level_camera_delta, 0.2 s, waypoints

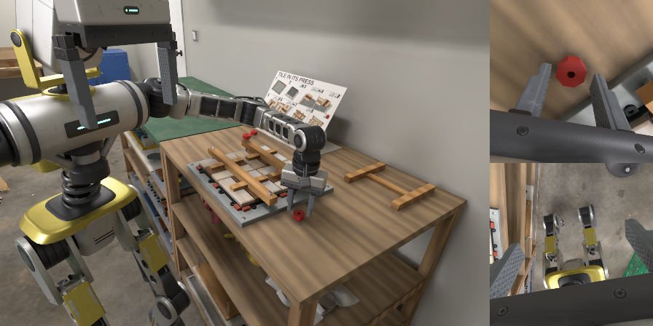R -140 106 358, 0 100 0, -57 0 -82, 110. L 159 477 643, -1 100 0, -91 -1 42, 44. Base. Camera 1364, 1 46 89, 100 -2 0

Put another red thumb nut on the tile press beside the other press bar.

L500515500500498499500 B500500500
